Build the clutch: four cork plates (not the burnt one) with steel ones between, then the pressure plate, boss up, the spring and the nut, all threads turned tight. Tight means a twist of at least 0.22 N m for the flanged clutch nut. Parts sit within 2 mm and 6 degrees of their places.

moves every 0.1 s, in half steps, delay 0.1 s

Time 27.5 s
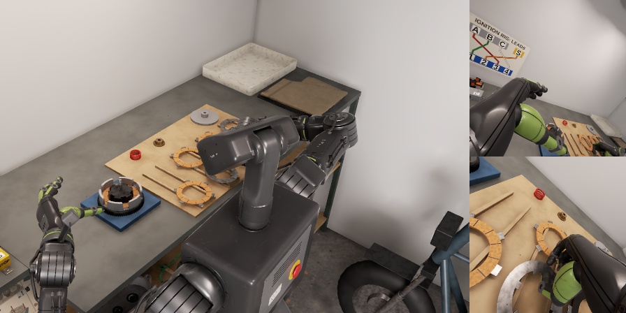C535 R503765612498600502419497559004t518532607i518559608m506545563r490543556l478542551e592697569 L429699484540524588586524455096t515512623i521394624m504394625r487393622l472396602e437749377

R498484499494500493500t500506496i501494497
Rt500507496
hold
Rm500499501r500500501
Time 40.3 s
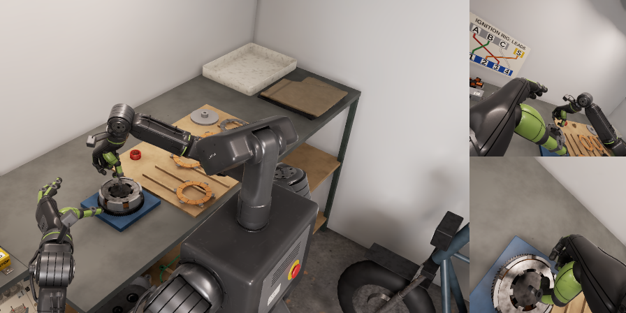C535 R429752571525595482424531557020t516522606i517571608m506544574r490540566l478539560e508724564 L429699484540523589586524455096t515512623i521394624m504394625r487393622l472396602e437749377

R502504501496500494500
R500504500495500496500
R500504500495500496500
R501502503496500494500
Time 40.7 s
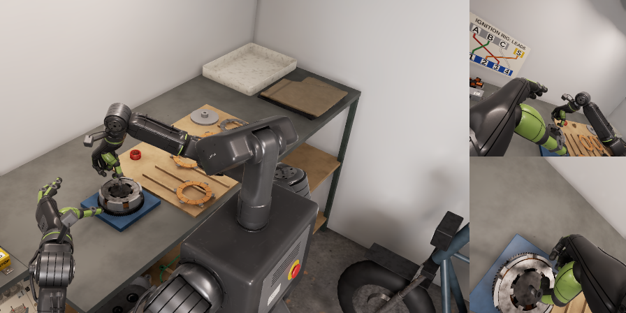C535 R429753571529593479425536556020t516522606i517571608m506544574r490540566l478539560e506723563 L429699484540523589586524455096t515512623i521394624m504394625r487393622l472396602e437749377

hold
hold
hold
R507486499503500503500
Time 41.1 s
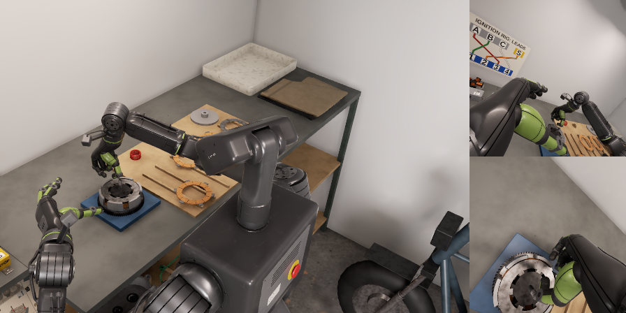C535 R429754571532592477426539555020t516522606i517571608m506544574r490540566l478539560e505722562 L429699484540523589586524455096t515512623i521394624m504394625r487393622l472396602e437749377

R512472498505502509500
R520470498509502515500
R532476496514500519500
R536480495515500521500
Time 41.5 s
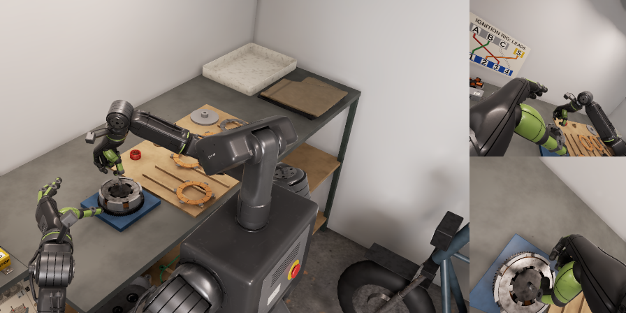C535 R432749571524595482424530558020t516522606i517571608m506544574r490540566l478539560e512724566 L429699484540523589586524455096t515512623i521394624m504394625r487393622l472396602e437749377

R536480495515500521500
R535480495517500522500e556512521
R533482494515500521500
R528486494512500518500
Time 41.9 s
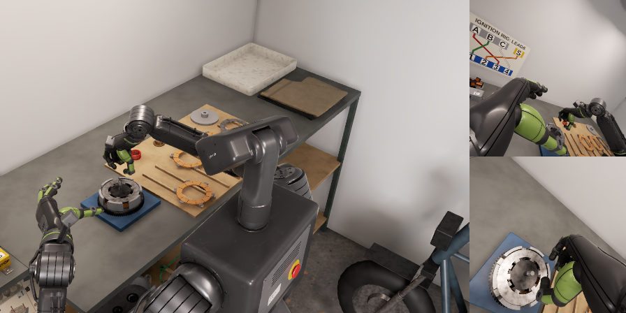C535 R439745570507600494421509560020t516522606i517571608m506544574r490540566l478539560e524728571 L429699484540523589586524455096t515512623i521394624m504394625r487393622l472396602e437749377

R521488496510500513500
R512492498
hold
R502498501
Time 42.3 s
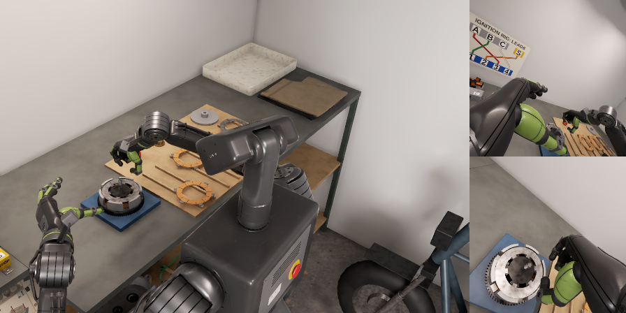C535 R442744570499600500421499561020t516522606i517571608m506544574r490540566l478539560e529729572 L429699484540523589586524455096t515512623i521394624m504394625r487393622l472396602e437749377

hold
Rt501500500
R503498499t513507503i499509504m500500506r500500501
Rt536524501i500528510m498510532r500500517l501499504
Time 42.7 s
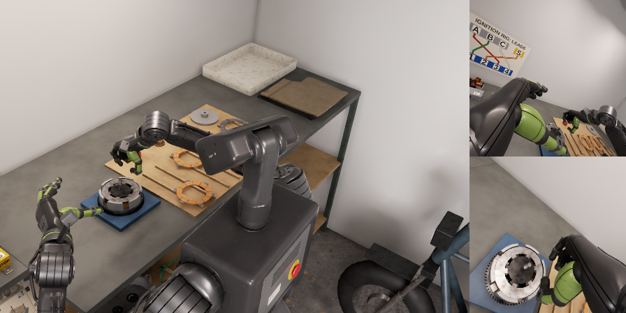C535 R442744570500600500421500561020t517522606i517571608m506544574r490540566l478539560e529729572 L429699484540523589586524455096t515512623i521394624m504394625r487393622l472396602e437749377

Rt548544490i502553502m497553551r496527548l497508529
Rt538558475i509559487m498597530r491579547l486542544
Rt509559466i508543481m500599496r493598517l478576525
Rt490543474i508520486r497576488l483572500
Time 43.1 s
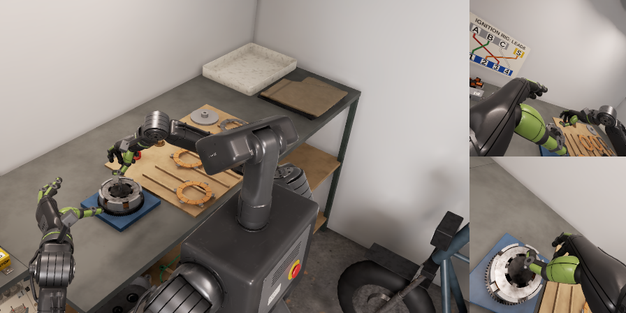C535 R442744570500600500421500561036t570571594i521631608m503613626r484587622l470558600e529729572 L429699484540523589586524455096t515512623i521394624m504394625r487393622l472396602e437749377

Rt488522485i504503497m501512492l494541487
Rt494504499i499488510m500496503r500510492l500514491
Rt497486510i491461526m499458519r500483511l501498502
Rt490471514i490431527m500414501r503430513l506464513
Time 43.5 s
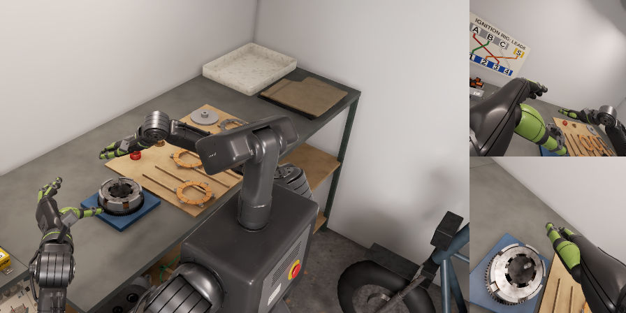C535 R442744570500600500421500561024t559602574i526638602m504645610r483640603l459617591e528729572 L429699484540523589586524455096t515512623i521394624m504394625r487393622l472396602e437749377

Rt478459509i495423515m502406467r507403480l515428497
Rt468455498i499447503m503439450r507423454l516430469
Rt476468494i501476497m502480462r504468452l506458457
Rt485483495i500491498
